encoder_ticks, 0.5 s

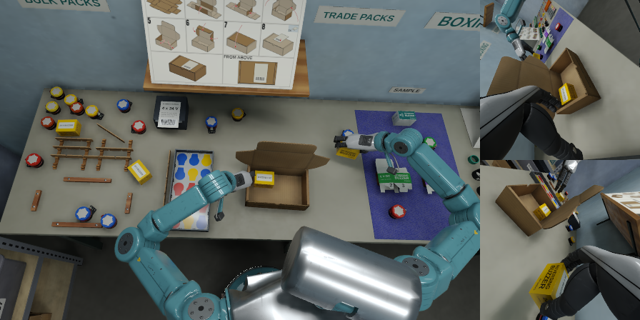R joints 60 70 -49 104 89 -56 -44, 533 -325 116, 28 -11 -95, 43 90 2, 66, tips 15 5 124, 21 86 126, 4 87 125. L joints 62 37 -49 126 59 -86 -16, 460 108 132, 32 19 -93, -21 97 13, 85, tips 15 3 124, 22 -97 125, 4 -97 125. Torso joints 250. Base. Camera 132 192 1095, 39 -11 -92, -17 -98 5
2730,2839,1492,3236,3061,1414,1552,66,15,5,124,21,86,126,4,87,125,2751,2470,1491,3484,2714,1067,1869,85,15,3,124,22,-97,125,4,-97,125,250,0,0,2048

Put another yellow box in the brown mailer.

2640,3019,1513,3470,3178,1478,1600,51,15,17,124,21,79,126,4,82,125,2749,2489,1502,3495,2718,1052,1895,85,15,3,124,22,-97,125,4,-97,125,250,0,0,2048
